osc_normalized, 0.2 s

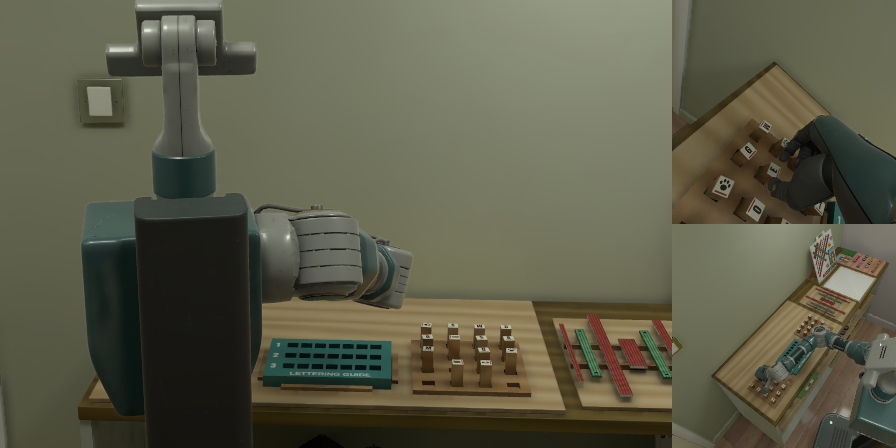R 558 -3 78, 0 0 -100, 99 -13 0, 12, tips 15 28 124, 15 66 125, 6 44 75, -10 40 66, -21 39 60. Base. Camera -1240 45 830, 94 -17 -31, -17 -98 0

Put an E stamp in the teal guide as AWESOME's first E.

[0.006, 0.001, -0.047, -0.011, -0.014, -0.014, 0.74, 0.000, 0.000, 0.000, 0.000, 0.000, 0.000, 0.000, 0.000, 0.000, 0.000, 0.000, 0.000, 0.000, 0.000, 0.000, 0.000, 0.000, 0.000]
